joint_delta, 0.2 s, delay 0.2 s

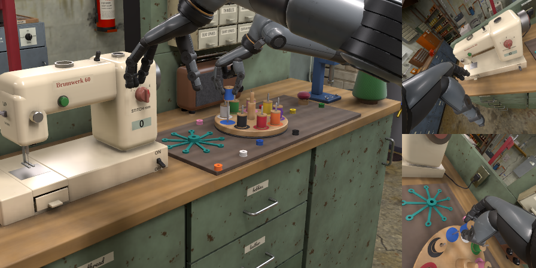R joints 50 52 -40 100 50 -73 36, 673 -182 138, 0 -1 -100, 98 22 0, 20, tips 17 28 123, 25 62 124, 6 66 125, -14 43 56. L joints 74 108 -57 106 -88 70 -146, 529 356 295, 0 0 -100, -98 -21 0, 96, tips 17 13 122, 29 -106 123, 6 -107 125, -18 -107 121. Torso joints 641. Camera -10 1158 538, 47 -82 -34, -86 -50 1

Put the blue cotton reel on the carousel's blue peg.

R502495497502495497507485t500510498i500499500m500490496r500500500 L499500500500500499499500
